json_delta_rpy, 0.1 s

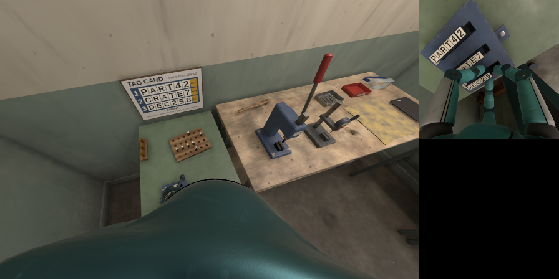R 192 170 46, 4 -2 -100, -68 -74 -1, 20, tips 0 -19 153, 16 9 153, -16 9 153. Base. Camera 99 8 788, 53 7 -84, 12 -99 0

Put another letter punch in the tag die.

{"arm": {"position": {"x": 0.0, "y": 0.0, "z": 4.5}}}
